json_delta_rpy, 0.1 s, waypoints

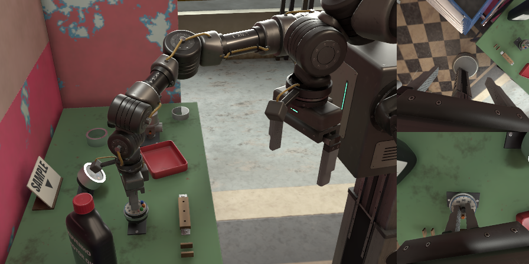R 618 -64 71, 1 0 -100, 13 -99 0, 13. L 330 280 418, 0 0 -100, 34 -94 0, 110. Base. Camera 618 833 862, -17 -82 -54, -98 21 -1

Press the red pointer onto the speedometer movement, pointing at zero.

{"right": {"position": {"x": 0.0, "y": -0.9, "z": 6.8}, "rotation": {"roll": 0.0, "pitch": 0.4, "yaw": 0.1}}, "left": {"position": {"x": 0.4, "y": -0.1, "z": -0.2}, "rotation": {"roll": 0.4, "pitch": -0.2, "yaw": -0.4}}, "base": {"forward": -0.1, "left": 0.0, "turn_left": 0.0}}
